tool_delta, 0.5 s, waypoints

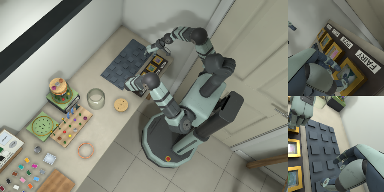R 230 1377 893, 0 100 0, -99 0 -11, 25, tips 13 13 105, 12 65 105, 5 37 62, -8 34 56. L 165 1477 719, -1 100 1, -56 0 -83, 10, tips 14 -22 103, 14 -54 104, 5 -36 61, -8 -34 55. Base. Camera 1526, 13 91 39, 99 -14 0

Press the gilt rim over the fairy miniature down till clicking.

R500500500500500500501t500500500i500501500m499500500r500500500 L502501514499499500515t499509501i499489502m500499501r500500500 B500500500
